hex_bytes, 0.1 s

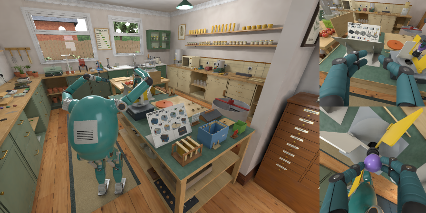R -254 488 1473, -1 100 0, 96 0 -27, 34, tips 0 -26 145, 12 25 146, -12 26 147. L -625 403 1579, 70 36 62, 67 0 -75, 25, tips 0 21 146, 12 -20 147, -12 -20 147. Base. Camera 792, 0 43 90, 100 1 0

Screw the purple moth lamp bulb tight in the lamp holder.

8077FC80080B7F5A06D81800800800800800800800800800800800800800800800CE7800800800800800800800800800800800800
